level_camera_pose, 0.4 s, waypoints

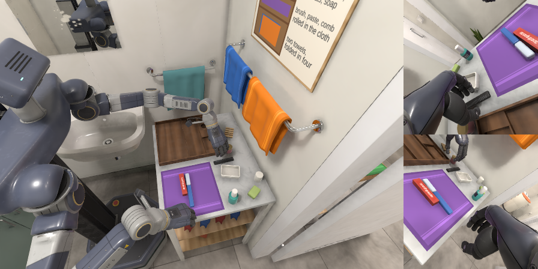R -86 747 245, 1 100 1, 86 -2 51, 32, tips 15 24 124, 21 71 125, 4 70 125, -12 71 121, -28 73 110. L 68 770 587, 13 99 6, -37 -1 93, 35, tips 15 -22 124, 21 -71 125, 4 -72 125, -12 -72 121, -27 -74 109. Base. Camera 850, -1 74 67, 100 1 0
R479687311501600501586498551032t500500500i500500500m500500500r500500500l500500500 L517692397513599506463499593035t500500500i500500500m500500500r500500500l500500500 B500500500

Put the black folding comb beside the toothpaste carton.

R478687307500600500584500554032i500501500m500499500r500499500 L525697394515599504474500596035l500499500
